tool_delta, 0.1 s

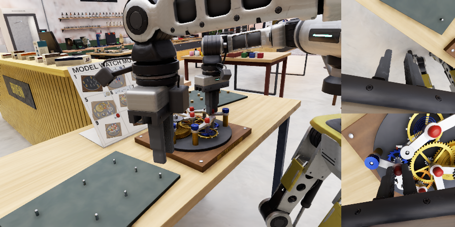R 122 268 718, -1 100 0, -85 -1 -53, 15. L -26 195 335, 0 100 0, 39 0 92, 24. Base. Camera 363, -3 36 93, 100 7 0

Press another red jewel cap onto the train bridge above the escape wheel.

R500499513501500500485 L501500501500500500500 B500500500
